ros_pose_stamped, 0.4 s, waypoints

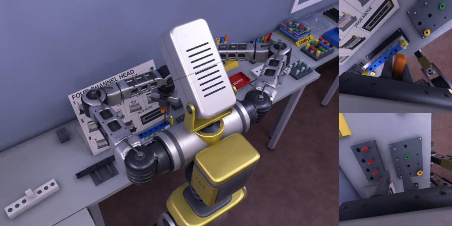R 407 -288 172, 0 0 -100, -100 -3 0, 27. L 352 -53 196, 0 0 -100, -77 -64 0, 15. Base. Camera -383 428 1216, 54 -37 -76, -53 -84 3
right_pose: {position: {x: 0.4073, y: -0.2884, z: 0.1722}, orientation: {x: 0.719, y: -0.695, z: -0.002, w: 0.000}}
right_gripper: {position: 0.0273}
left_pose: {position: {x: 0.3521, y: -0.0531, z: 0.1958}, orientation: {x: -0.906, y: 0.423, z: 0.000, w: 0.000}}
left_gripper: {position: 0.0150}
base: {forward: 0.0000, left: 0.0000, turn_left: 0.000}

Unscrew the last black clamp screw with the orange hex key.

right_pose: {position: {x: 0.4073, y: -0.2884, z: 0.1720}, orientation: {x: 0.719, y: -0.695, z: -0.002, w: 0.000}}
left_pose: {position: {x: 0.3524, y: -0.0528, z: 0.1915}, orientation: {x: -0.924, y: 0.383, z: 0.000, w: -0.001}}
left_gripper: {position: 0.0000}
base: {forward: 0.0001, left: 0.0000, turn_left: 0.000}
